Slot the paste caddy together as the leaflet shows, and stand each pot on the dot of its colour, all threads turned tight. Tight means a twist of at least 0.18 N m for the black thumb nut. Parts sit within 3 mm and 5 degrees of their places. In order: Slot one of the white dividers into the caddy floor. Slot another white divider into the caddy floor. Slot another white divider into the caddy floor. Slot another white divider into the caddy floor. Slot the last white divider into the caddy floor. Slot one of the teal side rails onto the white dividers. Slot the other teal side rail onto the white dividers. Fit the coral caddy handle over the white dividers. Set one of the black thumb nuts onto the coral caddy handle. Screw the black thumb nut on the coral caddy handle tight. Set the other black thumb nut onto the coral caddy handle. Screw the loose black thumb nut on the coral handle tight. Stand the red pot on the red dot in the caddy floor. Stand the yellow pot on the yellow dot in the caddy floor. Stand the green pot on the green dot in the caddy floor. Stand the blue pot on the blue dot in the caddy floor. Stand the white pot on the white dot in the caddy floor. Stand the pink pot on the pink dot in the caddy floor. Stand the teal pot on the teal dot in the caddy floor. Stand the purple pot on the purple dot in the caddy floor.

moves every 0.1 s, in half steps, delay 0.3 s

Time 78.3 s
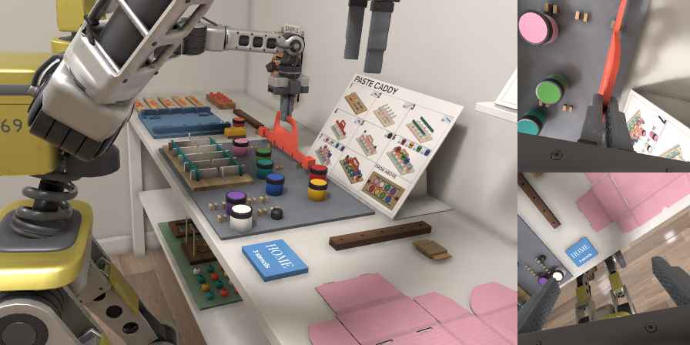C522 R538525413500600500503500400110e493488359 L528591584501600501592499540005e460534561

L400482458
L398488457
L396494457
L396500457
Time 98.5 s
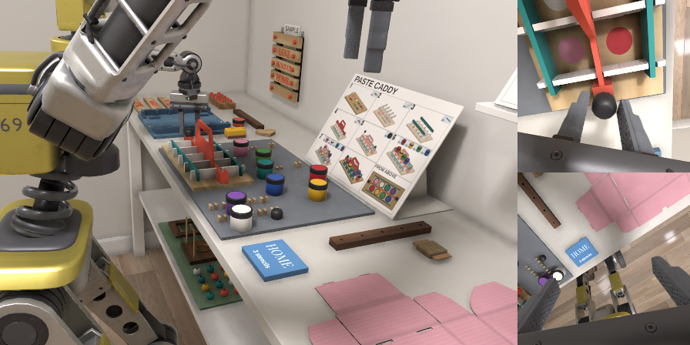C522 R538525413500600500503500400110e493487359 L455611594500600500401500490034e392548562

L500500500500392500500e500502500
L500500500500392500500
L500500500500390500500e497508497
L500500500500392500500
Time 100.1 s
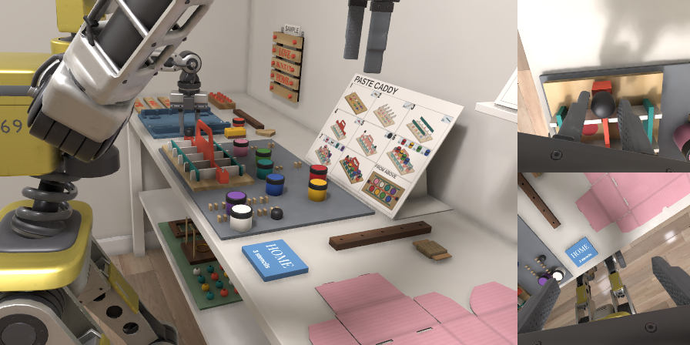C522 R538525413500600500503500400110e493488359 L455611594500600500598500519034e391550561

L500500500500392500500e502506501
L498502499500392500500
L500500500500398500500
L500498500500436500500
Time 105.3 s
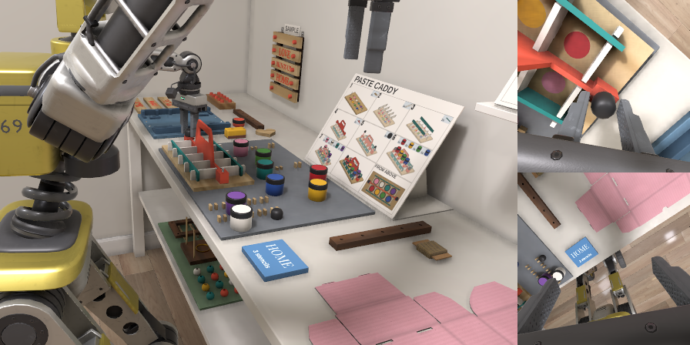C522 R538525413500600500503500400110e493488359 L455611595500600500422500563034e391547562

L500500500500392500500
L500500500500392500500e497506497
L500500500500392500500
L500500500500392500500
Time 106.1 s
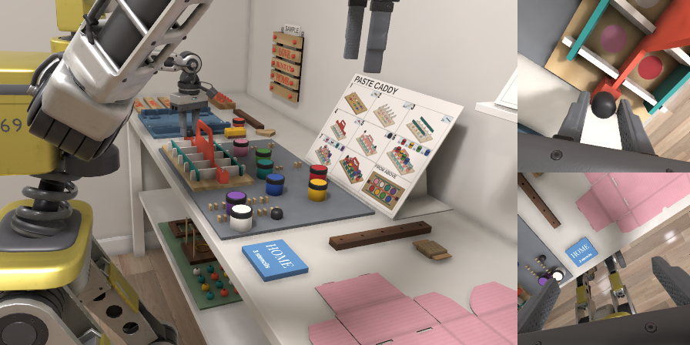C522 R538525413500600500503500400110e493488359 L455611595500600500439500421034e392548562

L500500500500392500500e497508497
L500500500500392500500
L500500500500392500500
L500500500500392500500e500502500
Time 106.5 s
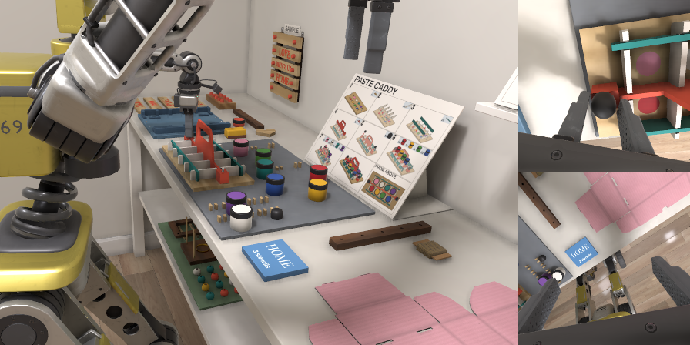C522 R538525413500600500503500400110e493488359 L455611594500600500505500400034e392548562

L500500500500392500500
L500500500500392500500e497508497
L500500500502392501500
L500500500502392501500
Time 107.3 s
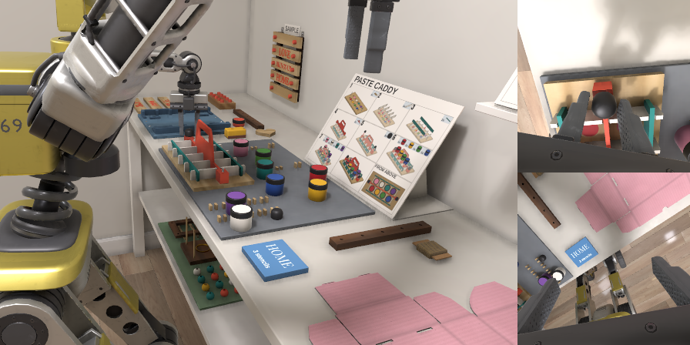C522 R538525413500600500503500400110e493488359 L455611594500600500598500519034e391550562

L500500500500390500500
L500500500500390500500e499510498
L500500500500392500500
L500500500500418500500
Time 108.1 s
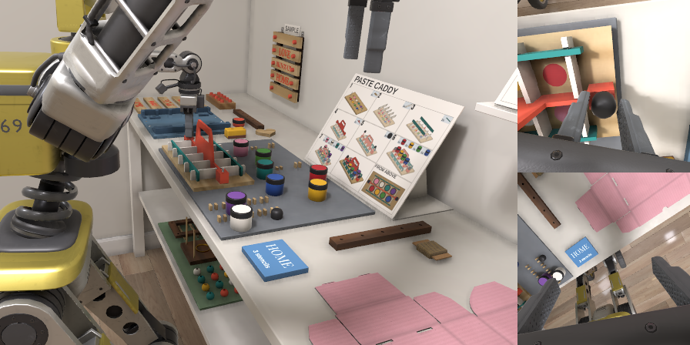C522 R538525413500600500503500400110e493488359 L455611595500600500489500599034e391551561

hold
hold
hold
L500500500500524500500
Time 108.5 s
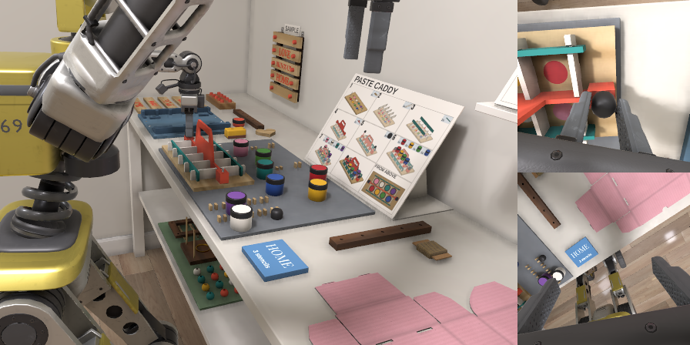C522 R538525413500600500503500400110e493488359 L455611595500600500488500599031e391551561

L500500500500568500500e502504501
L500500500500598500500
L500500500500606500500
L500500500500608500500e500498500
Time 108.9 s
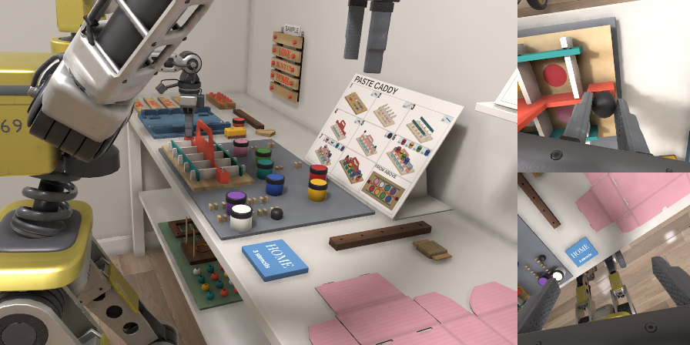C522 R538525413500600500503500400110e493488359 L455611594500600500501500600027e391551561

L500500500500608500500
L500500500500608500500
L500500500500608500500e500498500
L500500500500608500500
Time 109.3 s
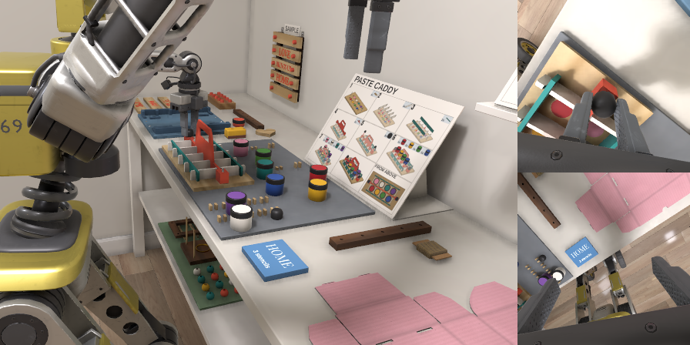C522 R538525413500600500503500400110e493488359 L455611594500600500565500576027e391551561

L500500500500608500500e500500500
L500500500500608500500
L500500500500608500500
L500500500500610500500e500500500
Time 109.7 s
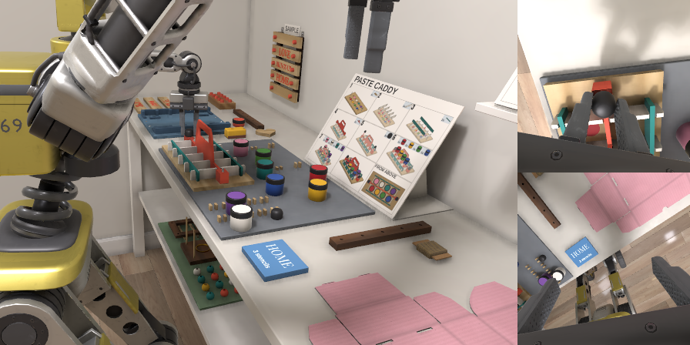C522 R538525413500600500503500400110e493488359 L455611594500600500600500496027e391550561

L500500500500610500500
L500500500500608500500
L500502500500608500500e500498500
L500502500500608500500
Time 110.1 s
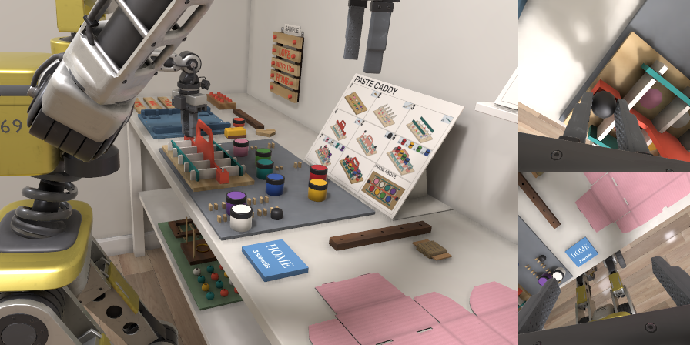C522 R538525413500600500503500400110e493488359 L455611594500600500566500425027e391549562

L500502500500608500500e500498500
L500502500500608500500
L500502500500608500500e502504501
L500502500500608500500
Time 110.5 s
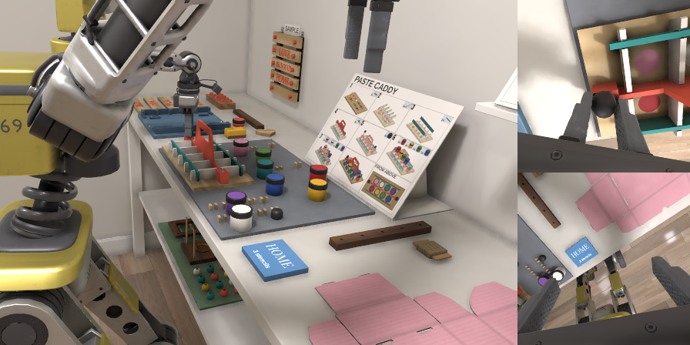C522 R538525413500600500503500400110e493488359 L455611594500600500491500400027e391549562

L500502500500608500500
L500502500500608500500e500498500
L500502500500608500500
L500502500500608500500
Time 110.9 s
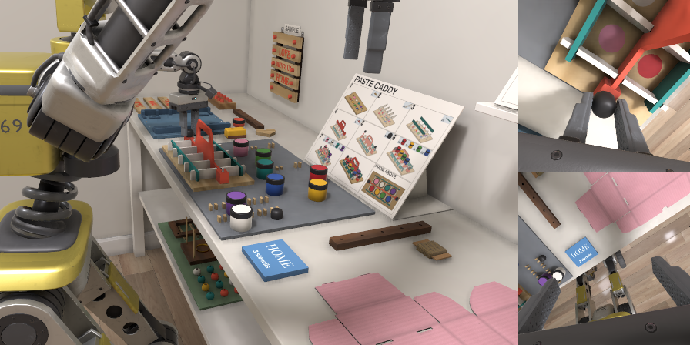C522 R538525413500600500503500400110e493488359 L455611595500600500429500430027e391548562

L500502500500610500500e500500500
L500502500500610500500
L500502500500608500500
L500502500500584500500e502504501
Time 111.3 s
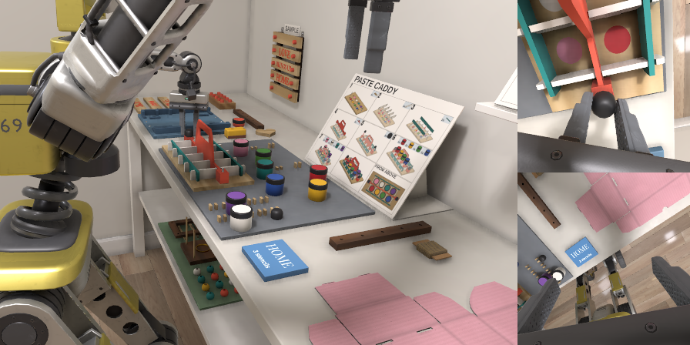C522 R538525413500600500503500400110e493488359 L455611595500600500401500513027e392547562

L500502500500542500500
hold
hold
L500502500500498500510
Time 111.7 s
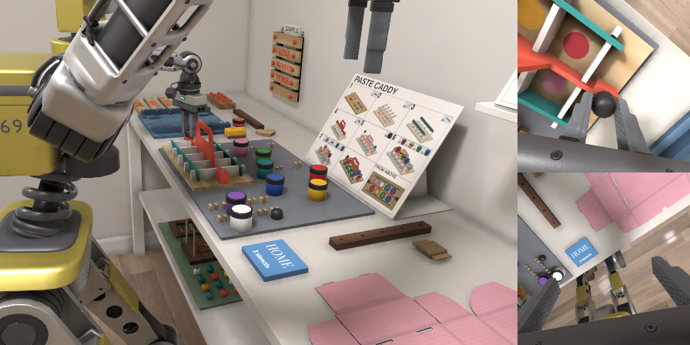C522 R538525413500600500503500400110e493488359 L455611595500600500431500572027e392547562

L500502500500498500507
L500500500500492500500
L500500500500458500500
L500500500500418500500
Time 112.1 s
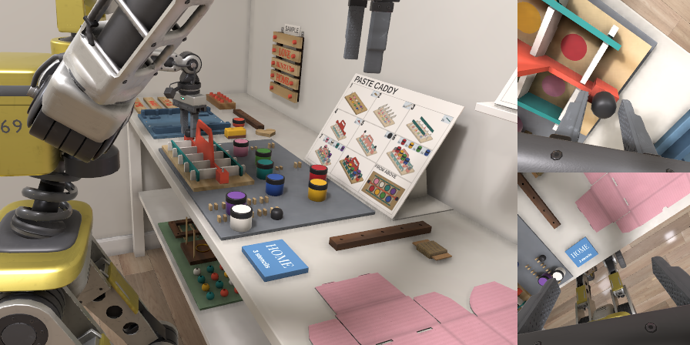C522 R538525413500600500503500400110e493488359 L455611595500600500432500573036e392548562

L500500500500400500500e502502501
L502498501500398500500
L500500500500396500500
L500500500500396500500e500502500
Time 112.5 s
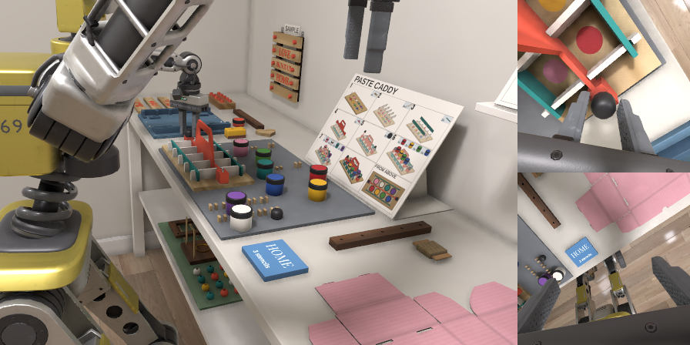C522 R538525413500600500503500400110e493488359 L455611594500600500413500549034e392547562

L500500500502396501500
L500500500502396501500e497508497
L500500500500398500500
L500500500500398500500
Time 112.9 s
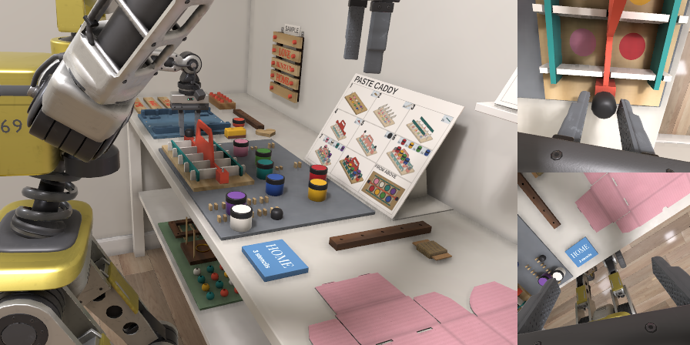C522 R538525413500600500503500400110e493488359 L455611595500600500403500474034e392548562

L500500500500396500500e500502500
L500498500501396498500
L500500500500396500500e500504500
L500500500500396500500
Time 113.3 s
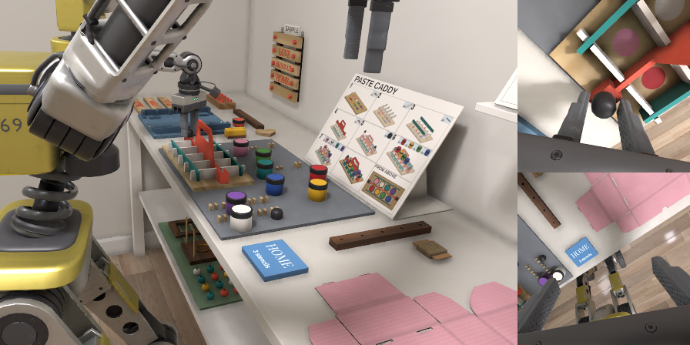C522 R538525413500600500503500400110e493488359 L455611595499600500457500410034e392548562

L500500500500396500500e502502501
L500500500500396500500
L500500500500398500500e502504501
L500500500500398500500
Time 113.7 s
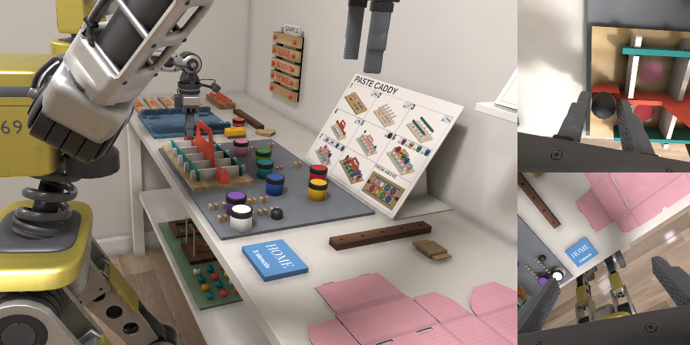C522 R538525413500600500503500400110e493488359 L455611595500600500533500406034e392549562

L500500500500396500500e497508497
L500500500500396500500
L500500500500396500500
L500500500500396500500e502504501
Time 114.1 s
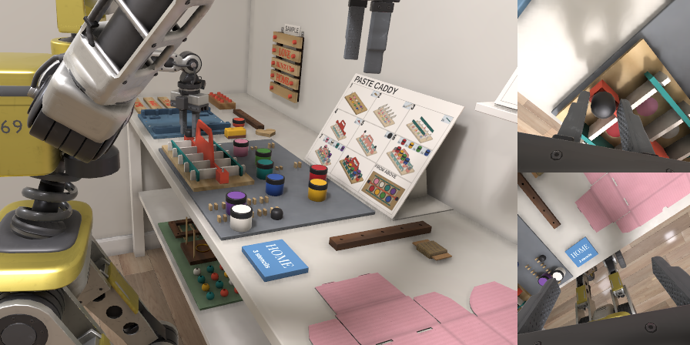C522 R538525413500600500503500400110e493488359 L455611595500600500589500455034e391549562

L500500500500398500500
L500500500500398500500
L500500500500396500500e502504501
L501500498500402500500
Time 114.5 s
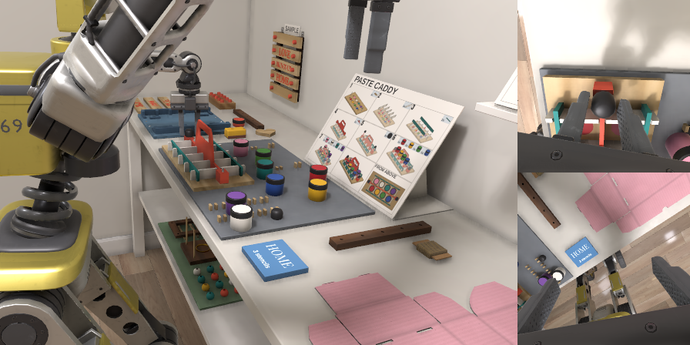C522 R538525413500600500503500400110e493488359 L455611595500600500595500531034e391550561

L500500500500440500500
L500500500499478502500
hold
L500500500500500500466
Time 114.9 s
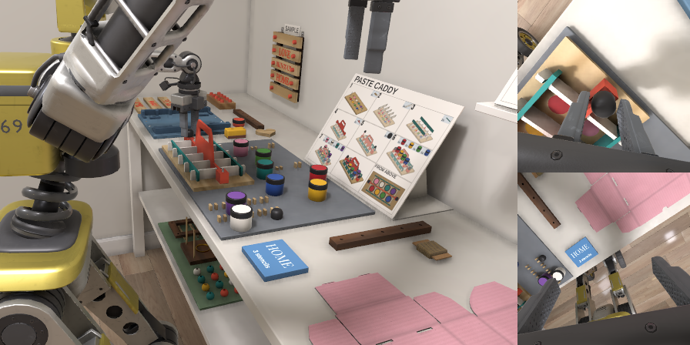C522 R538525413500600500503500400110e493488359 L455611594500600500552500586034e391551561

hold
hold
hold
L500500500500508500500
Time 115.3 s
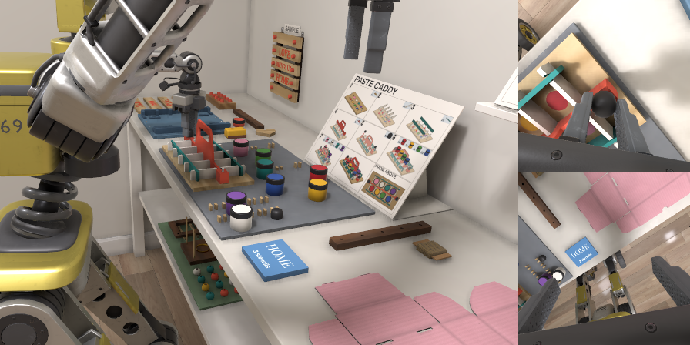C522 R538525413500600500503500400110e493488359 L455611594500600500548500588027e392550562

L500500500500546500500e497506497
L500500500500586500500
L500500500500604500500
L500500500500606500500e498498499
L500500500500606500500
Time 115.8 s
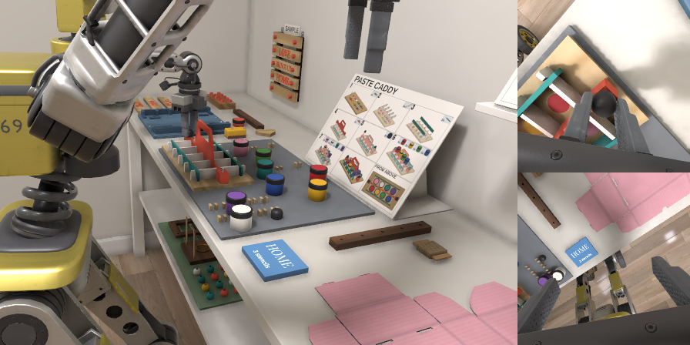C522 R538525413500600500503500400110e493488359 L455611594500600500560500580027e392551561

L500500500500608500500
L500500500500608500500e500500500
L500500500500608500500
L500500500500608500500
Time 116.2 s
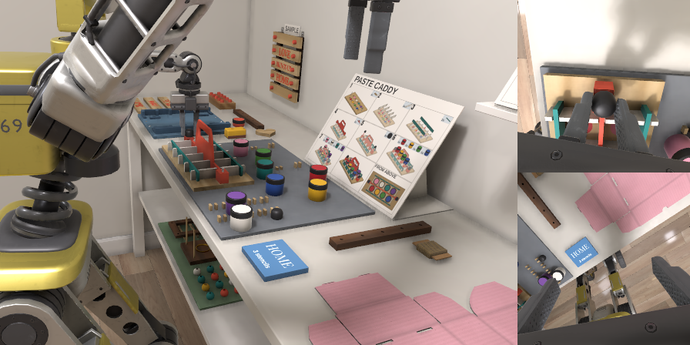C522 R538525413500600500503500400110e493488359 L455611594500600500599500515027e391550562

L500500500500608500500e500500500
L502500501500608500500
L502500501500608500500
L502500501500608500500e500500500
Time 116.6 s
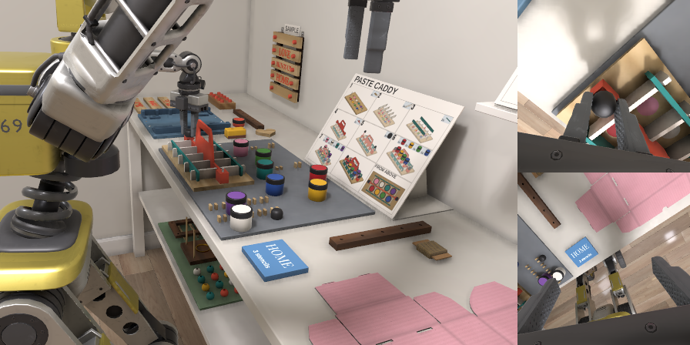C522 R538525413500600500503500400110e493488359 L455611594500600500579500439027e391549562

L502500501500608500500
L502502501500608500500
L501502498500608500500e500498500
L501502498500608500500
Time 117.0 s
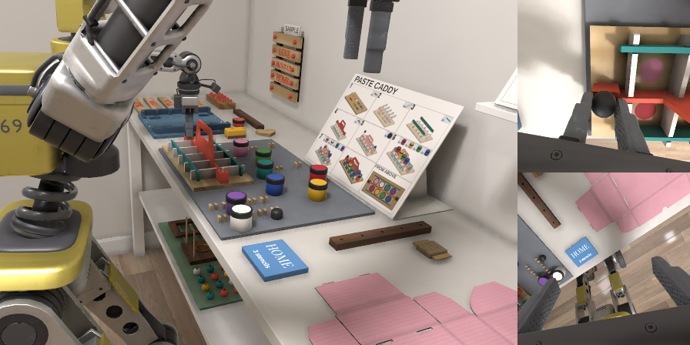C522 R538525413500600500503500400110e493488359 L455611595500600500510500401027e391549562

L501502498500608500500e500500500
L501502498500608500500
L501502498500608500500e500500500
L501502498499608502500
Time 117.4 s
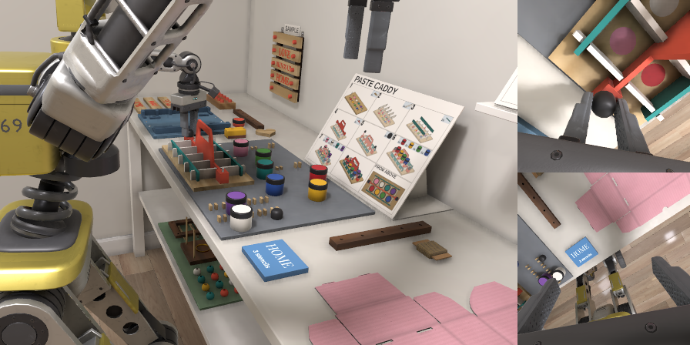C522 R538525413500600500503500400110e493488359 L455611595500600500436500423027e391548562

L501502498499600502500
L501502498500562500500e500502500
L501502498500524500500
hold
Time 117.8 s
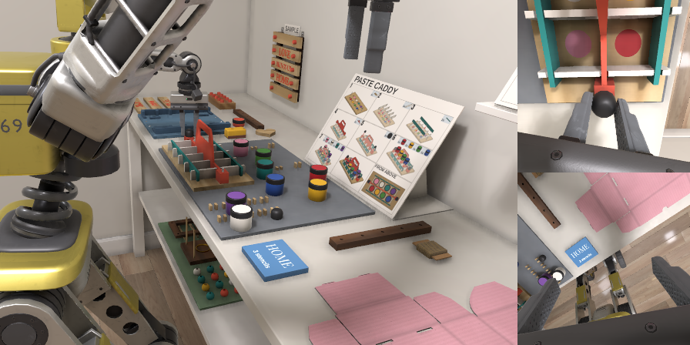C522 R538525413500600500503500400110e493488359 L455611595500600500400500493027e391548562

hold
L500502500500508500500
L500502500500514500500
L500502500500512500500
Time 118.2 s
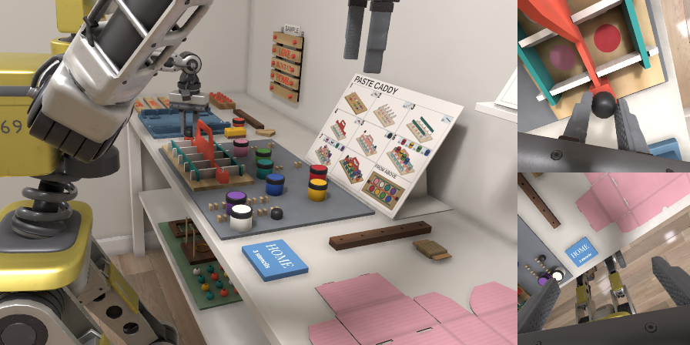C522 R538525413500600500503500400110e493488359 L455611594500600500402500521027e391548562

hold
hold
L500502500500508500500
L500502500500514500500
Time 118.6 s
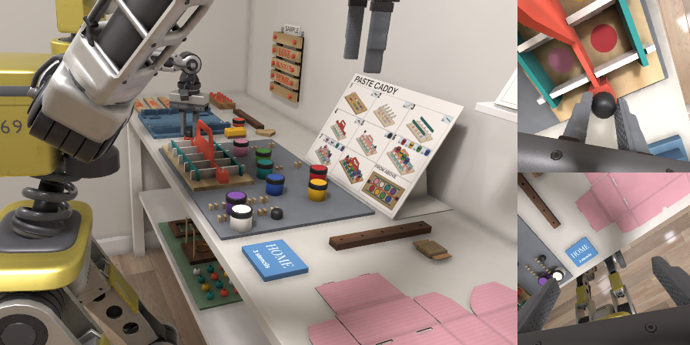C522 R538525413500600500503500400110e493488359 L455611594500600500404500527027e391548562

L500502500500512500500
hold
hold
L500502500500510500500
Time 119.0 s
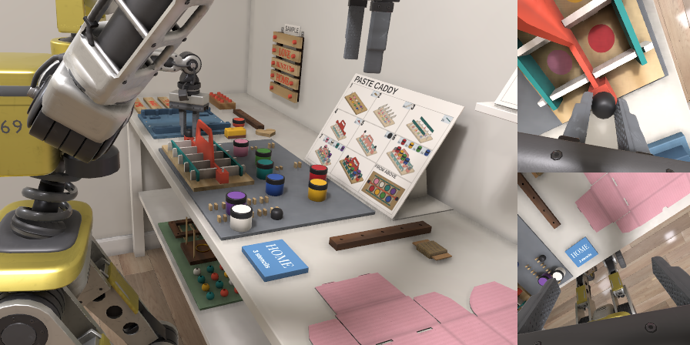C522 R538525413500600500503500400110e493488359 L455611594500600501405500531027e391548562

L500502500500518500500
L500500500500514500500
hold
hold
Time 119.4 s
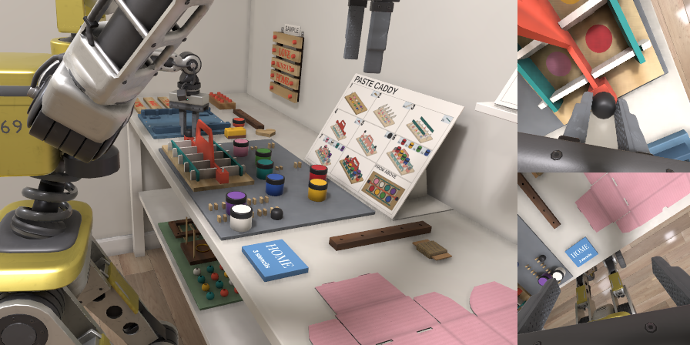C522 R538525413500600500503500400110e493488359 L455611594500600501407500536027e391547562

L500500500500514500500
L500500500500524500500
L500500500500518500500
hold
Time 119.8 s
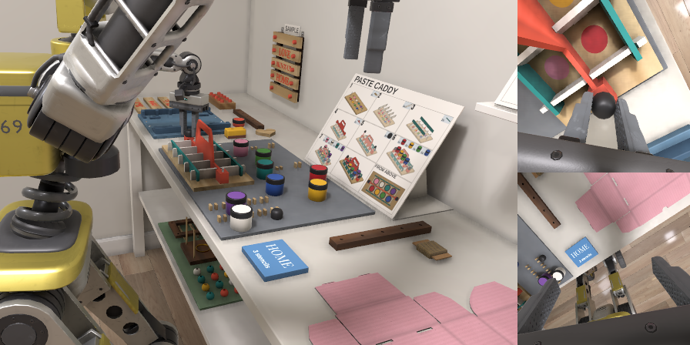C522 R538525413500600500503500400110e493488359 L455611594500600501409500541027e391547562

hold
L500500500499516502500
L500500500499526502500e504506501
L500500500500520500500
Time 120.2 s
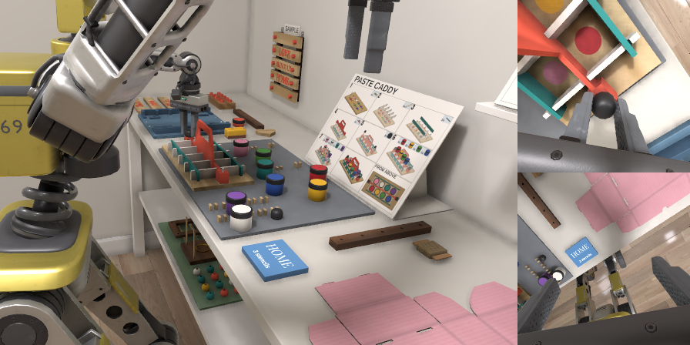C522 R538525413500600500503500400110e493488359 L455611594500600501414500551026e391547562

hold
L500500500500504500500
hold
L500500500500504500510
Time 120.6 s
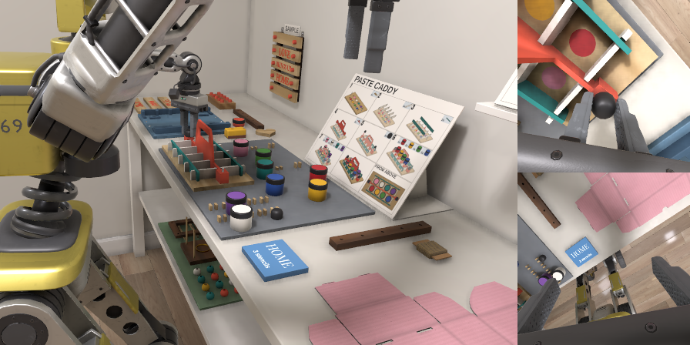C522 R538525413500600500503500400110e493488359 L455611594500600500420500560026e391548562

hold
hold
hold
L500496500
L502474499
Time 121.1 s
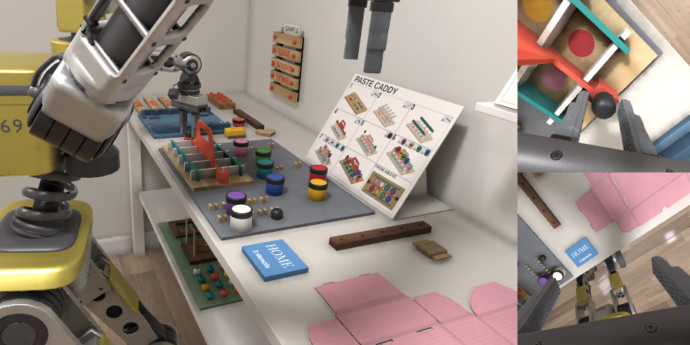C522 R538525413500600500503500400110e493488359 L455611594500600500421500562036e391548562

L508448494500496500500
L530438475500490500500
L552446454500484500503
L570472440500480500500
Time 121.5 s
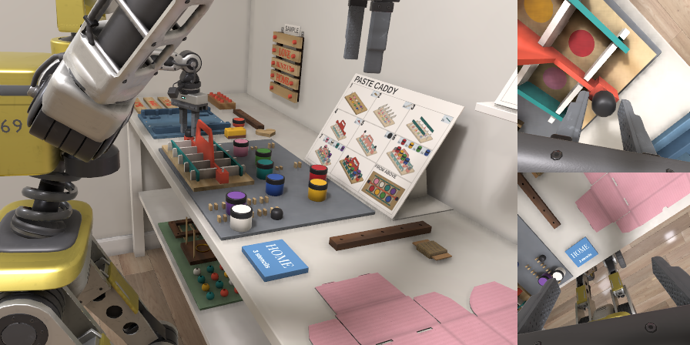C522 R538525413500600500503500400110e493488359 L455609594500600500422500562036e391548562

L579498432500476500500
L582510429498476499500
L580512427498476499500
L580512427500474500500
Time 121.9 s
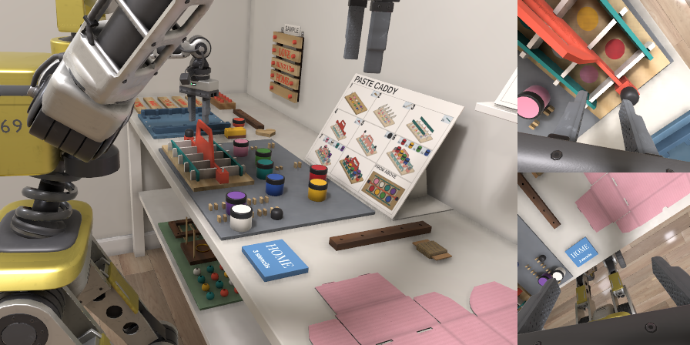C522 R538525413500600500503500400110e493488359 L465598586500600501415500553039e396546564

L579512424500474500503
L576510421498474499500
Re500500500 L568510417498474499500e582480504
L565510414501472498500
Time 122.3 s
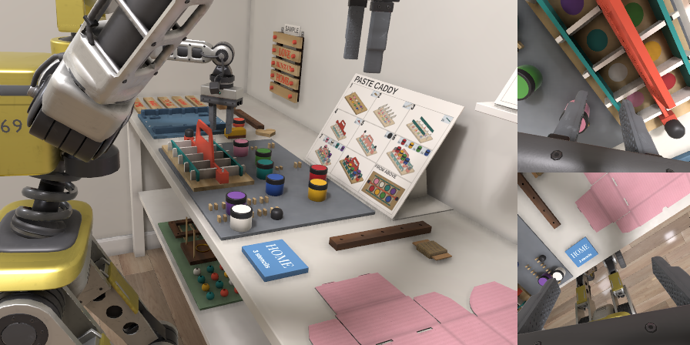C522 R538525413500600500503500400110e493488359 L483601570500600501407499537039e411542569

L560510411501472498500
L551512404500474500500
L545512403498474499500
L540512401499474498500
